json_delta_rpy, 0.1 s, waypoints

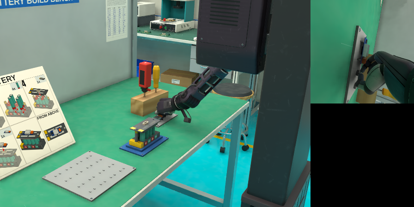R 484 -411 16, 42 -64 -64, 84 54 0, 0, tips 15 29 90, 16 46 91, 5 37 56, -8 33 50, -18 33 46. Base. Camera -261 820 605, 51 -79 -35, -83 -55 3

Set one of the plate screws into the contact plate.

{"arm": {"position": {"x": 0.1, "y": -0.1, "z": 9.9}, "rotation": {"roll": 0.0, "pitch": -0.1, "yaw": -0.1}, "grip": 0.01, "thumb": {"thumb_x": 0.5, "thumb_y": 3.7, "thumb_z": -1.7}, "index": {"index_x": 0.4, "index_y": -3.5, "index_z": -1.7}, "middle": {"middle_x": 0.0, "middle_y": 0.5, "middle_z": -1.0}, "ring": {"ring_x": 0.0, "ring_y": 0.5, "ring_z": -0.6}, "little": {"little_x": 0.0, "little_y": 1.0, "little_z": -0.9}}, "base": {"forward": -0.2, "left": 0.4, "turn_left": 0.0}}
